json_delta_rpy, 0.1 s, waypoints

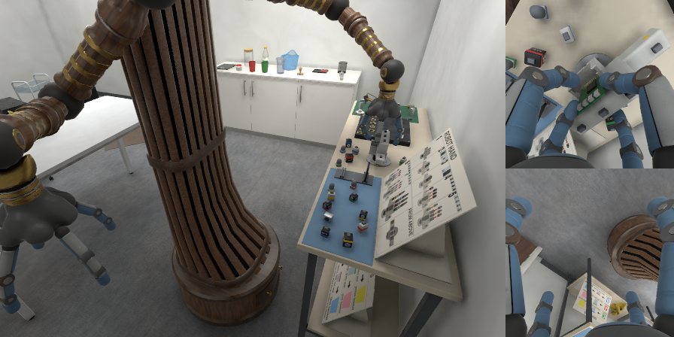R 49 -639 980, 0 0 -100, 0 100 0, 195, tips 0 -110 179, 109 0 179, 0 109 179, -109 0 179. L 617 371 895, 3 1 -100, -1 100 1, 46, tips 0 32 178, 33 0 178, 0 -33 178, -73 0 189. Base. Camera 581 -784 1448, -37 74 -56, 90 43 -3

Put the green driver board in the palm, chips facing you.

{"right": {"position": {"x": 0.2, "y": -0.2, "z": 0.4}, "rotation": {"roll": 0.0, "pitch": 0.1, "yaw": -0.1}, "thumb": {"thumb_x": 0.0, "thumb_y": 0.1, "thumb_z": 0.0}, "index": {"index_x": -0.1, "index_y": 0.0, "index_z": 0.0}, "middle": {"middle_x": 0.0, "middle_y": -0.1, "middle_z": 0.0}, "ring": {"ring_x": 0.1, "ring_y": 0.0, "ring_z": 0.0}}, "left": {"position": {"x": 0.0, "y": 0.0, "z": -8.0}, "rotation": {"roll": -0.4, "pitch": 0.0, "yaw": 0.5}, "grip": 0.08, "thumb": {"thumb_x": 0.0, "thumb_y": -12.6, "thumb_z": -5.9}, "index": {"index_x": 0.1, "index_y": 0.0, "index_z": 0.0}, "middle": {"middle_x": -0.5, "middle_y": 18.0, "middle_z": -8.0}, "ring": {"ring_x": -5.5, "ring_y": 0.0, "ring_z": -0.7}}, "base": {"forward": 0.6, "left": -0.4, "turn_left": 0.0}}
